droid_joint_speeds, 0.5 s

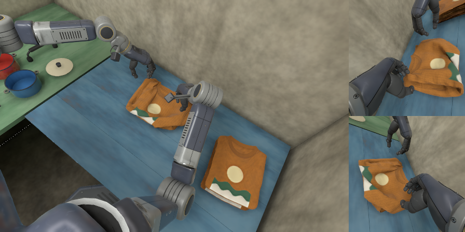R joints 12 42 -27 79 40 -84 -25, 567 -69 895, -3 4 -100, 67 74 1, 26, tips 15 26 124, 21 67 125, 4 67 125, -12 68 121, -28 71 110. L joints 44 76 -90 76 89 -51 -15, 584 147 893, -3 -5 -100, -72 70 -1, 38, tips 15 -20 125, 21 -73 126, 4 -73 125, -13 -74 121, -27 -75 109. Torso joints 561. Base. Camera 145 -267 1531, 48 24 -84, 59 -80 11

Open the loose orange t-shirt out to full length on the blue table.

[0.00, 0.27, 0.03, -0.63, 0.32, 0.06, -0.75, 0.73, 0.000, 0.000, 0.000, 0.000, 0.000, 0.000, 0.000, 0.000, 0.000, 0.000, 0.000, 0.000, 0.000, 0.000, 0.000, -0.28, -0.06, 0.09, -0.47, 0.26, -0.12, -0.69, 0.61, 0.000, 0.000, 0.000, 0.000, 0.000, 0.000, 0.000, 0.000, 0.000, 0.000, 0.000, 0.000, 0.000, 0.000, 0.000, 0.000, 0.000, 0.000, 0.000]
